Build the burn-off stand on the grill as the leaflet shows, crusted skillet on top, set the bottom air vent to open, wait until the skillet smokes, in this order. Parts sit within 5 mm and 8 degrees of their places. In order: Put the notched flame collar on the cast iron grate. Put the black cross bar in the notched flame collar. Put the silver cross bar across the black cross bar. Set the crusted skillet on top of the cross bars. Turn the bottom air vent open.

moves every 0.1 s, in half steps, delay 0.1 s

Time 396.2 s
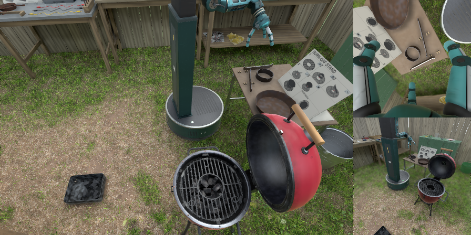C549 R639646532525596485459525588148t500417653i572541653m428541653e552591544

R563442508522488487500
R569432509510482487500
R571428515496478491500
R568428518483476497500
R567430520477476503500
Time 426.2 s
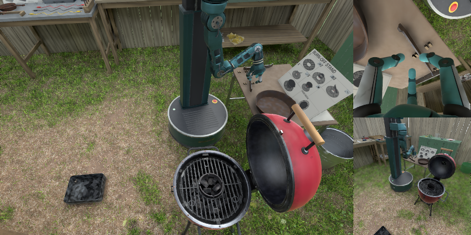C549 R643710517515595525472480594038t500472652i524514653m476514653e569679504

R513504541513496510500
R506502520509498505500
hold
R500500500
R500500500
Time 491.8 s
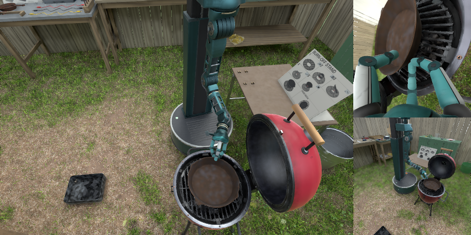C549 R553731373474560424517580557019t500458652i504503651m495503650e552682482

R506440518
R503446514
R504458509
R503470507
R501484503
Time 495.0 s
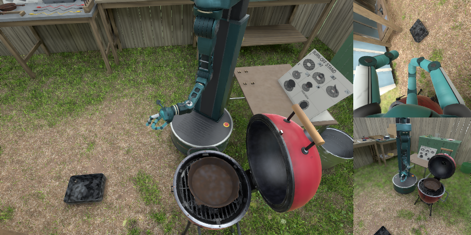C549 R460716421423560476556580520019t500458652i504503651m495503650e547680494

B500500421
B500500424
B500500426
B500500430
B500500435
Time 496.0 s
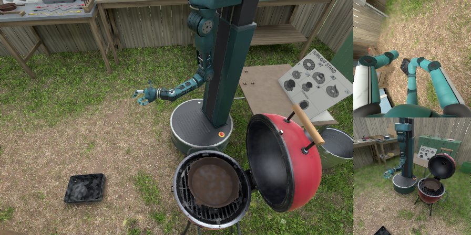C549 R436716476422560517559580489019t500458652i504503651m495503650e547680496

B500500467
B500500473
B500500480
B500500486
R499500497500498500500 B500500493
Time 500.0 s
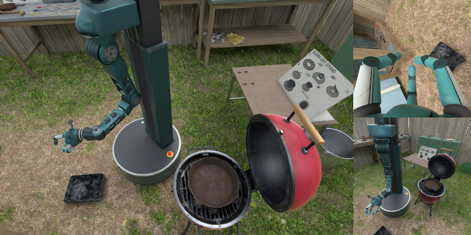C549 R339717387423563491563578498031t500466652i516509651m484510651e434680444

R550514449476510474500t500503498i493496497m507496497
R552514450477508472500t500502500i499500500m500500501
R554514451477508472500t500503499i498499499m502499499
R554514453478506470500t500510497i492495496m508496496
R553512455479504469500t500501501i502501501m498501501
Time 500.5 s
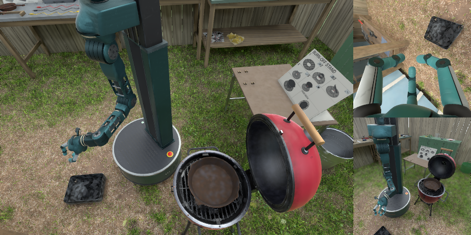C549 R353721373437576482578558476029t500474652i518510651m482510652e428681441

R554512458482504468500t500500501i499500500m501500500
R556512459483504466500i506504503m494504503
R556510462484502465500
R557508464486500466500
R556508466488500467500
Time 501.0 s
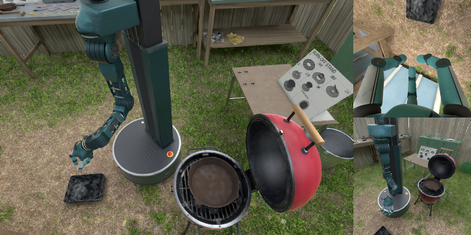C549 R370725360464588469590524465028t500477652i519511652m481511652e425682436

R556508469490500466500
R558506470491500464500
R559504473492498463500
R558504474494498464500
R560506475494498464500
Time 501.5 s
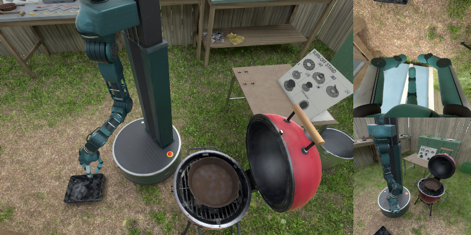C549 R386727352491592461593494464029t500477652i520511652m480511652e424682432

R561504476497496463500
R560502478500496462500
R561502481500496462500
R563502482501496463500
R564502483503496464500
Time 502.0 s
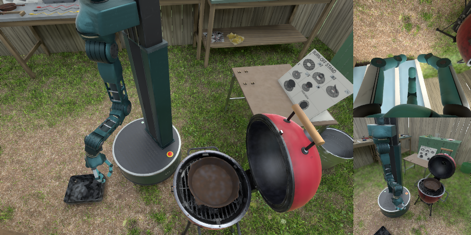C549 R404728346524588459586461467029t500477652i520511652m480511652e422682427

R566500484504494463500
R565498486504494463500
R567498487506494464500
R568498488507494465500
R569498491509494466500
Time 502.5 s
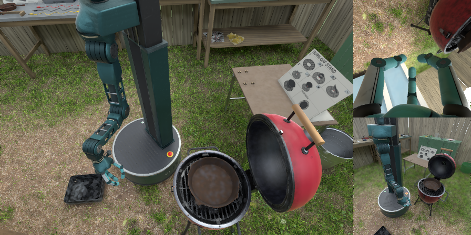C549 R423727342554576464570435468029t500477652i520511652m480511652e421681421

R572496490512494465500
R575494492514492466500
R576494495514492466500
R578494496514492466500
R579494497515492467500
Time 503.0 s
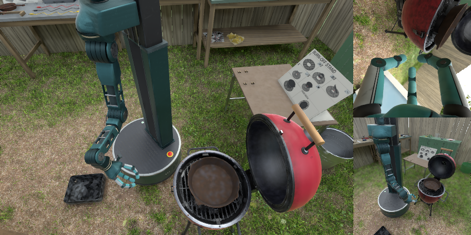C549 R444726340578558475548420464029t500477652i520511652m480511652e420680413

R581492498516492470500
R577492500515492472500
R570492501515492476500
R556494501511494481500
R541496502508496486500
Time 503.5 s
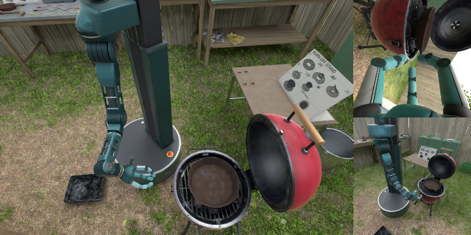C549 R466723340592537488528416454029t500477652i520511652m480511652e422678404

R522498502504496493500
R505500499501498498500
hold
hold
hold
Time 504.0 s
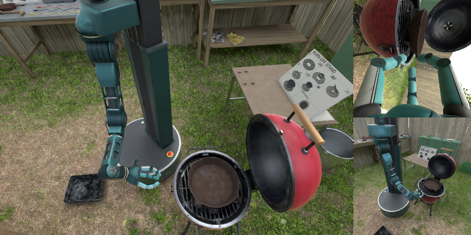C549 R471723340595531492524416452029t500477652i520511652m480511652e423677401

R500502500
R500510500e499510502
R500518500e499520502
R499524502e499526502
R500528500e499532502
R500536500e500538500
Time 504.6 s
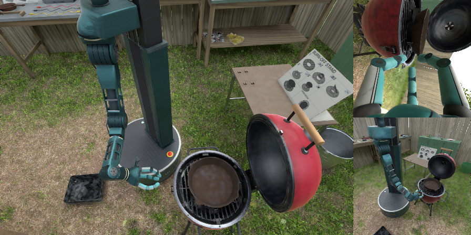C549 R471727340595531492524416452029t500477652i520511652m480511652e423682401

R500542500e500540500
R500548500e500540500
R500550500e499540497
R500548500e501540498
R500542500e500540500
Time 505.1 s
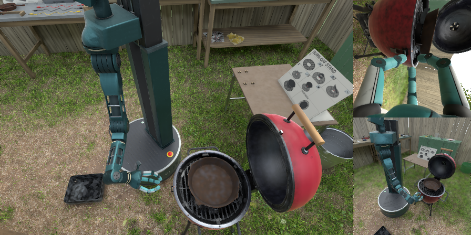C549 R471738340595531492524416452029t500477652i520511652m480511652e423691401

R500538500e500540500
R500538500e500540500
R500538500e499540502
R500540500e500540500
R500538500e500540500
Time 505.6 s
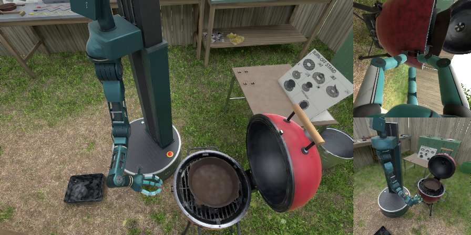C549 R471751340595531492524416452029t500477652i520511652m480511652e423704401

R500540500e500540500
R500540500e500540500
R500540500e500540500
R500538500e500540500
R500540500e500540500
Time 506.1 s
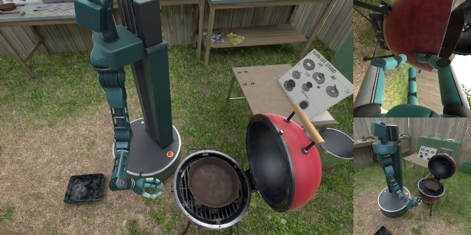C549 R471762340595531492524416452029t500477652i520511652m480511652e423715401

R500542500e500540500
R500540500e500540500
R500538500e500540500
R500538500e499540502
R500538500e499540502
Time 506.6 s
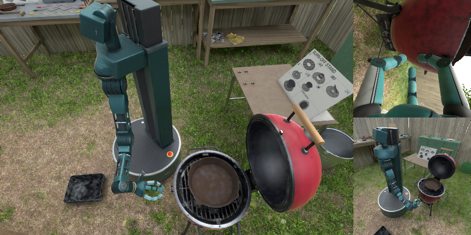C549 R471773340595531492524416452029t500477652i520511652m480511652e423726401

R500540500e500540500
R500540500e500540500
R500538500e500540500
R500540500e500540500
R500540500e499540502
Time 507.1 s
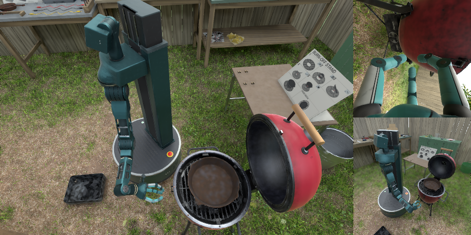C549 R471782340595531492524416452029t500477652i520511652m480511652e423735401

R500540500e500540500
R500540500e500540500
R500540500e500540500
R500538500e499540502
R500538500e500540500
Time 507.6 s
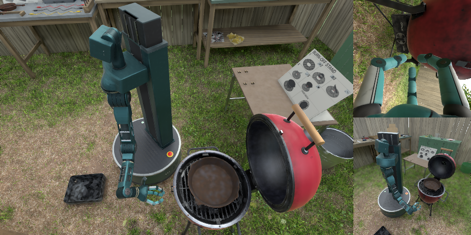C549 R471794340595531492524416452029t500477652i520511652m480511652e423746401

R500540500e500540500
R500542500e500540500
R500540500e500540500
R500538500e500540500
R500538500e499540502
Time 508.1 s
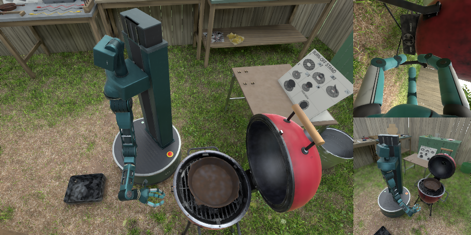C549 R471805340595531492524416452029t500477652i520511652m480511652e423757401

R500536500e499542502
R500528500e500542504
R500520500e501532503
R500514500e500516500
R500508500e500506500
